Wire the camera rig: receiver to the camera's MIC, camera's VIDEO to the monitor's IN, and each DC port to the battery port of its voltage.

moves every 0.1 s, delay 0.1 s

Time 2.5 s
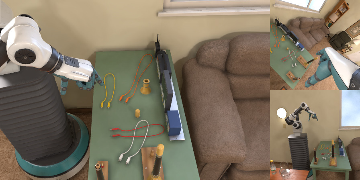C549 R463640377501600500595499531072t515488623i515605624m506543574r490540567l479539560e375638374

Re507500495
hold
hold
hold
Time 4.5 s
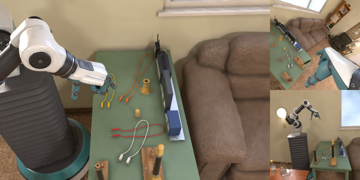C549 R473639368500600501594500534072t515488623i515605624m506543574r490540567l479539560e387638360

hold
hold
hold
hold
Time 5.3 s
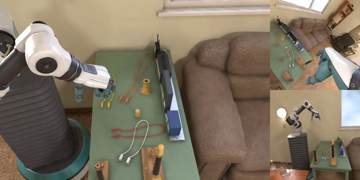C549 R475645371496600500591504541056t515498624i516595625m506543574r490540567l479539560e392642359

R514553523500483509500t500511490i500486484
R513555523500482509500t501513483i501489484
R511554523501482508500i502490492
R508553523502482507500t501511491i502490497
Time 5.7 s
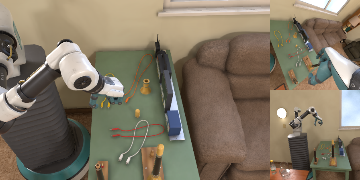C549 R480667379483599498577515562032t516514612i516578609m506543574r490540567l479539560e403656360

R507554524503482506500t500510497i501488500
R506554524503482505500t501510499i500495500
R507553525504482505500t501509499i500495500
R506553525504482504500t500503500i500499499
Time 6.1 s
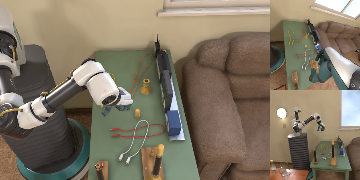C549 R483690388476597496558517580015t517525607i517567608m506543574r490540567l479539560e412673364

R506553526505483503500t500501498i502490496m500500499r500500498l500500499
R504551525505485502500t500498500i500498500m500500501r500500499l500500499
R503553526506485502500t501502500i500500501
R504552525506486501500t501510497i501493497m500500499r500500499l500500499
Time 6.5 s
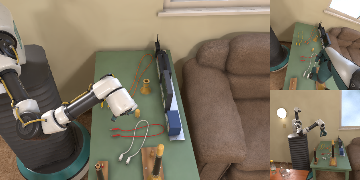C549 R486712398472596497537513592010t517527606i518562607m506543574r490540565l479539559e418690373

R504553526506487500500t500503500i500501500m500501500r500500501l500500501
R504552525505488500500
R503552524505489500500
R502552523505490500500t500498501
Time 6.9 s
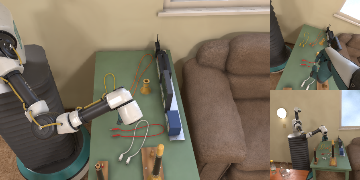C549 R488737410471596501517504598008t518531606i518563607m506544574r490540566l478539560e423706386

R501553522505491499500
R500554522504491499500i500501501
R499554520502492499500
R497553517501493500500
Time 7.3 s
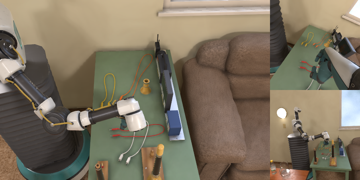C549 R489757417471596503506499600009t518530606i518564608m506544574r490540566l478539560e426715399

R495548513500493500500
R494541510499494500500
R494530506498495500500
R494519504498497500500
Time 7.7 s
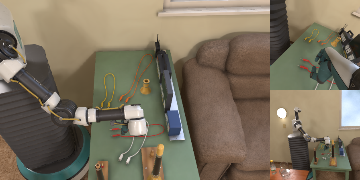C549 R487778423470595500496499600009t518530606i518564608m506544574r490540566l478539560e429719410

R496509502
hold
hold
hold
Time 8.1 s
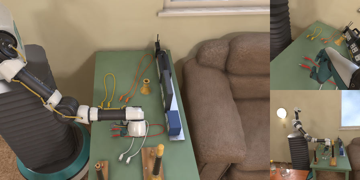C549 R486781423470595499495500600009t518530606i518564608m506544574r490540566l478539560e429719412

hold
hold
hold
R497496500
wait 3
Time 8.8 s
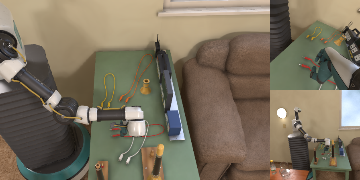C549 R486780423470595499495500600009t518530606i518564608m506544574r490540566l478539560e428720411

R493504500500497500500
R488510499500495500500
R483516498500494500500
R484517497500494499500
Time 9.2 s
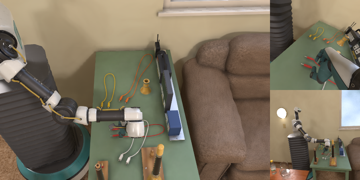C549 R482786422471596497489500599009t518530606i518564608m506544574r490540566l478539560e426721411

R487517498500495500500
R491514499500497500500
R496511499
R498507498
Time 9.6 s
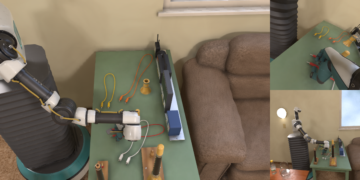C549 R479791421471595496485500599009t518530606i518564608m506544574r490540566l478539560e426723413

R499502499
R498500499
hold
hold
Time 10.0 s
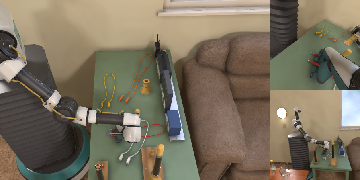C549 R479793420471596496485500599009t518530606i518564608m506544574r490540566l478539560e427722413

hold
Rt500505500i500495500
hold
Ri500495500
Ri501495500
Rt500501500i501495500
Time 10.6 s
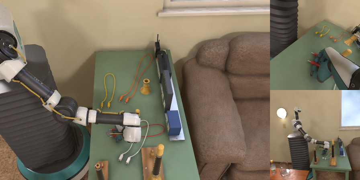C549 R479793420471596496485500599002t518535606i518559608m506544574r490540566l478539560e427722413

Rt500497500i501494500
Rt500496500i500494499
Rt500500499i500499498r500500499
Rt500504498i500498497m500500498r500501498l501500498
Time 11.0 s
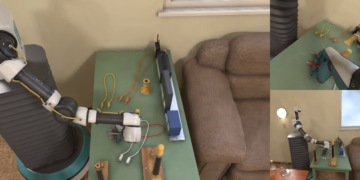C549 R479793420471596496485500599001t518532606i519553608m506544574r490540566l478539560e427722413

Rt501507498i501498498m500500497r500500497
R498499501t500505498i501496498m500500497r500500497l501501497
Rt500505498i501495498m500500497r500500497
R498500501m500500497r500500497l501500497
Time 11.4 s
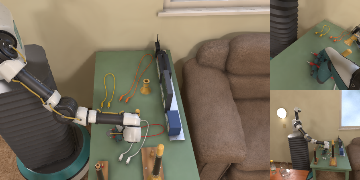C549 R479793420471596496485500599000t518534606i519555608m506544571r490540563l479540557e427722414

Rm500500497r500500497l500500498
Rm500500497r500500497l500500498
Rm500500497r500501497l500500498
hold
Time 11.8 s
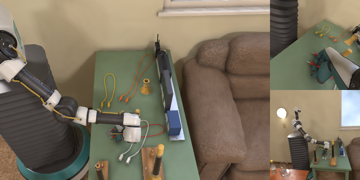C549 R479793420471596496485500599000t518535606i519554608m506544566r490541559l479540554e427722414

Rm500500497r500501498l500501498
R499499501
hold
Rm500501498r500501499l500501499
hold
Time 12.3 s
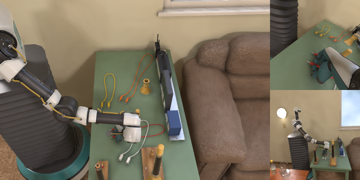C549 R479793420471596496485500599000t518535606i519554608m506545562r490542557l478542552e427722414

hold
R501490501r499501499
R502482501
R494475500500499501500
R481475500499498503500
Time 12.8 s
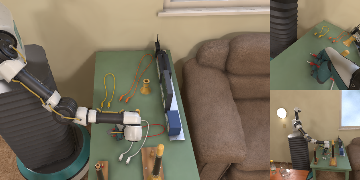C549 R479788421470595496485500599000t518535606i519554608m506545562r490543556l478542551e425723411

R468480499499498504500
R461486498499497504500
R458491498499497505500
R459491499499497505500
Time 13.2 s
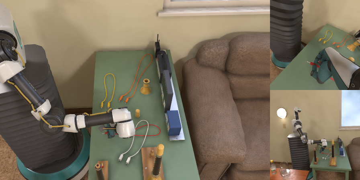C549 R463782420465593492480501598000t518535606i519554608m506545562r490543556l478542551e411727399

R459491499499497505500
R459491498499497505500
R459492498499497505500
R460492498499497505500
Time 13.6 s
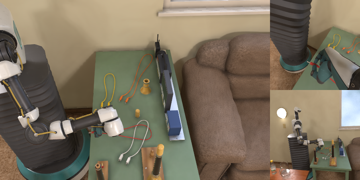C549 R449779419460591489476501597000t518535606i519554608m506545562r490543556l478542551e400725387

R459492498499497505500
R459491498499497505500
R459491498499497505500
R460491498499497505500
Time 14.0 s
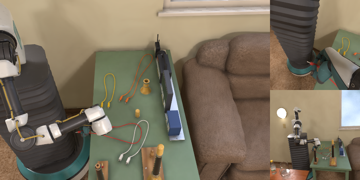C549 R432776418455588485471501596000t518535606i519554608m506545562r490543556l478542551e391717375

R460492499499497505500
R460492499499498505500
R460492499499498505500
R461492498499497505500
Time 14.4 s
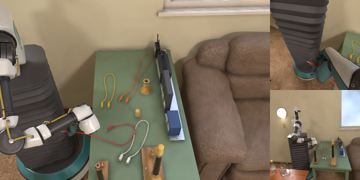C549 R415773417450585482468501595000t518535606i519554608m506545562r490543556l478542551e387705365

R465492499500497504500
R470493499500498503500
R478495500499499503500
R486497500499499502500
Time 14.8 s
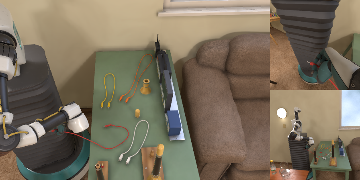C549 R402771416446582479465500593000t518535606i519554608m506545562r490543556l478542551e389691360

R493498501
hold
R500498501
hold
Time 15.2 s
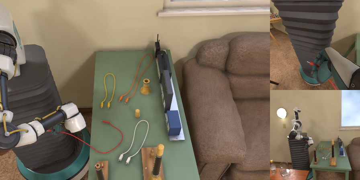C549 R400770416446582479464500593000t518535606i519554608m506545562r490543556l478542551e390688359

hold
hold
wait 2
R502500501
hold
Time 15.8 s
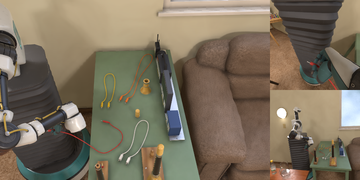C549 R401770416446582479464500593000t518535606i519554608m506545562r490543556l478542551e390689359

R501500502
hold
hold
hold
